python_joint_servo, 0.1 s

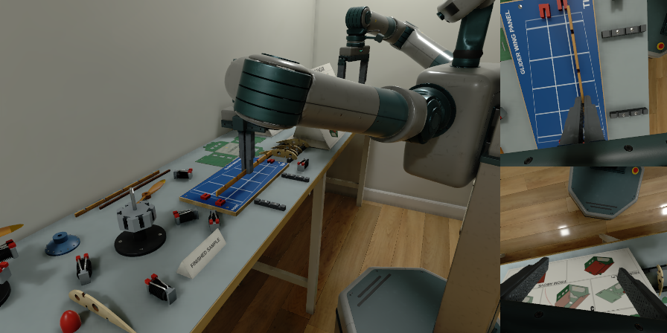R joints 112 31 -79 119 -62 100 -88, 443 -100 189, 0 0 -100, 0 100 0, 128. L joints -4 105 10 128 106 -86 149, 394 468 65, 0 1 -100, -94 -35 0, 4. Torso joints 511. Base. Camera -237 1002 433, 69 -60 -40, -66 -75 -2
right.servo_j([1.959, 0.537, -1.378, 2.071, -1.083, 1.739, -1.532])
right.gripper.move(0.128)
left.servo_j([-0.065, 1.834, 0.179, 2.228, 1.841, -1.502, 2.604])
left.gripper.move(0.004)
torso.move(0.511)
base.move(0.000, 0.000, 0.000)

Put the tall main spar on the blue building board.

right.servo_j([1.959, 0.537, -1.378, 2.070, -1.082, 1.739, -1.533])
left.servo_j([-0.215, 1.927, 0.238, 2.224, 1.851, -1.365, 2.630])
left.gripper.move(0.000)
